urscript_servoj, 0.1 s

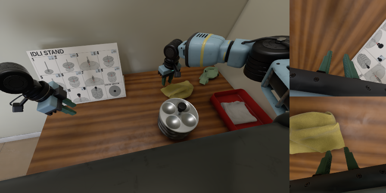R joints 109 31 -108 72 95 -72 24, 589 -233 76, 0 0 -100, -27 96 0, 33. L joints 117 58 -107 113 96 -64 -29, 457 241 144, 5 -25 -97, 99 16 1, 30. Torso joints 457. Base. Camera 155 -14 564, 58 -12 -80, -20 -98 0
servoj([1.8964, 0.5412, -1.8812, 1.2512, 1.6537, -1.2542, 0.4235]) # right
rq_move(178) # right
servoj([2.0458, 1.0134, -1.8755, 1.9669, 1.6695, -1.1244, -0.5080]) # left
rq_move(186) # left
set_torso([0.457])
set_base([0.000, 0.000, 0.0000])

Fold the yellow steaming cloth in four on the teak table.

servoj([1.8835, 0.5375, -1.8784, 1.2513, 1.6426, -1.2349, 0.4046]) # right
